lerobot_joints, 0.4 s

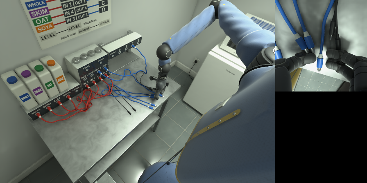R joints 90 58 -122 130 -67 -17 -121, 464 -328 3, -8 -1 -100, 17 -99 0, 22, tips 0 -23 158, 15 21 160, -15 22 160. Torso joints 799. Base. Camera 244 391 898, 31 -55 -77, -80 -59 10
{"j1.pos": 89.5, "j2.pos": 58.1, "j3.pos": -121.8, "j4.pos": 130.4, "j5.pos": -67.1, "j6.pos": -16.9, "j7.pos": -121.2, "grip.pos": 14, "thumb_x.pos": 0.0, "thumb_y.pos": -23.0, "thumb_z.pos": 158.5, "index_x.pos": 15.2, "index_y.pos": 20.9, "index_z.pos": 159.7, "middle_x.pos": -15.2, "middle_y.pos": 22.2, "middle_z.pos": 160.4, "t1.pos": 799.4, "forward.pos": 0.0, "left.pos": 0.0, "turn_left.pos": 0.0}

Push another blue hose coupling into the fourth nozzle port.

{"j1.pos": 89.4, "j2.pos": 58.3, "j3.pos": -121.8, "j4.pos": 130.2, "j5.pos": -67.0, "j6.pos": -16.8, "j7.pos": -121.6, "grip.pos": 0, "thumb_x.pos": 0.0, "thumb_y.pos": -11.7, "thumb_z.pos": 153.1, "index_x.pos": 15.2, "index_y.pos": 12.5, "index_z.pos": 156.1, "middle_x.pos": -15.2, "middle_y.pos": 12.1, "middle_z.pos": 156.1, "t1.pos": 799.3, "forward.pos": 0.0, "left.pos": 0.0, "turn_left.pos": 0.0}
